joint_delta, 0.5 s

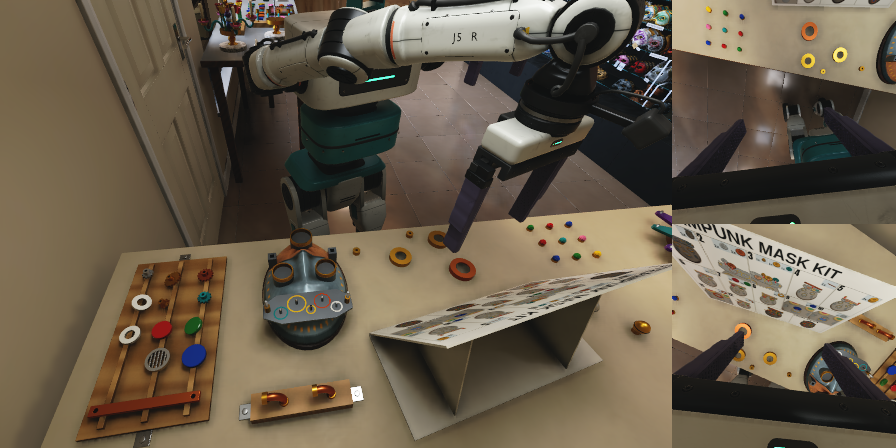R joints 115 -6 -123 18 131 -103 21, 608 -101 287, 0 0 -100, 0 -100 0, 128. L joints 154 37 -113 102 -39 100 -121, 333 169 379, 0 0 -100, 0 -100 0, 128. Torso joints 381. Base. Camera 787 -467 610, -61 36 -70, 47 88 4

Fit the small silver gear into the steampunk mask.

R506503501514500503508500 L503505501506500500502500 B541498439
